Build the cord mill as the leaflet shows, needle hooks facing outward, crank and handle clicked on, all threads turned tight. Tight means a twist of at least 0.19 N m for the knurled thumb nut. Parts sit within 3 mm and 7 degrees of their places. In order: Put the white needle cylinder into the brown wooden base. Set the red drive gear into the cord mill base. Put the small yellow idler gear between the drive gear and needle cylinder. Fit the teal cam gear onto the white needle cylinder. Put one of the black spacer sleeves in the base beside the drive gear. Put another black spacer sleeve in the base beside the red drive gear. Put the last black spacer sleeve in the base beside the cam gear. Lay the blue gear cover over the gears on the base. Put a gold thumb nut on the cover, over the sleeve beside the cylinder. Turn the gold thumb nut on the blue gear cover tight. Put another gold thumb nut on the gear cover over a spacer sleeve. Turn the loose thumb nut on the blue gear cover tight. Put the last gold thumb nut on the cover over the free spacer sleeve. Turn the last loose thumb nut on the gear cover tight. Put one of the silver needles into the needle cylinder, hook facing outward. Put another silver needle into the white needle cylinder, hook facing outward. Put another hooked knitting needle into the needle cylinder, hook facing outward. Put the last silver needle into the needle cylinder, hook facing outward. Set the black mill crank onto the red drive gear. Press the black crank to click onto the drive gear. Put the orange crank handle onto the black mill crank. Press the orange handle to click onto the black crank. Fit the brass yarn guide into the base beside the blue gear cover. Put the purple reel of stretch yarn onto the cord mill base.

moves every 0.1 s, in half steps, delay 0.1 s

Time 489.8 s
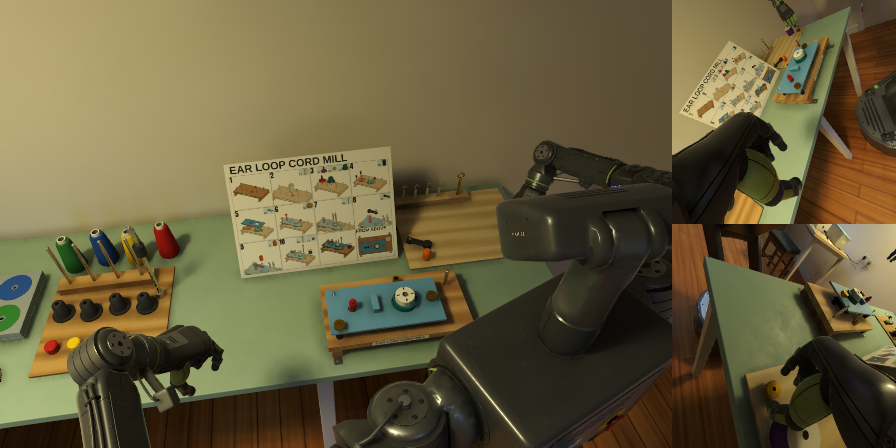C545 R617741474501600499440500420023t515520624i515573625m506544574r490540566l478539559e656668433 L436692351500600500440500420025t515481625i515426625m507456574r490459566l479461560e452653269

R500522500t500504500i500495500
R502510498500500500500t500504500i500495500
Ri500495500
Rt500503500i500495500
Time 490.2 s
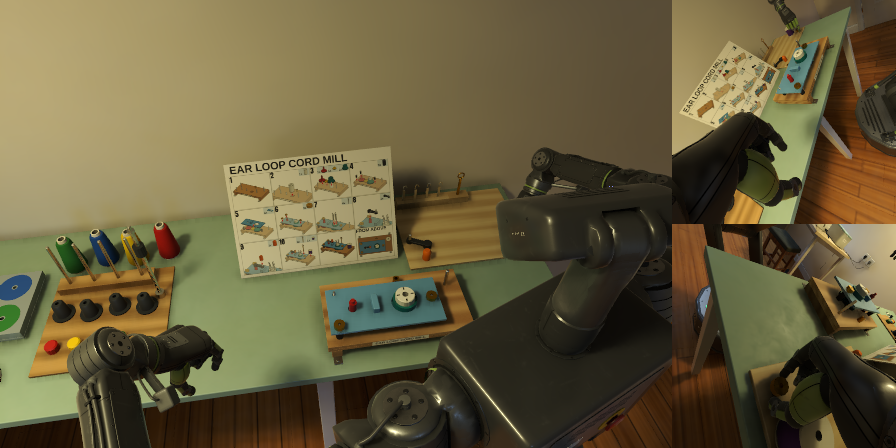C545 R617745474500600500440500420016t515525624i515568626m506544574r490540566l478539559e654670433 L436692351500600500440500420025t515481625i515426625m507456574r490459566l479461560e452653269

Rt500503500i500494500
Rt500503501i500494500
Rt500503500i500498499
Rt500504499i501493498m500500499r500500499
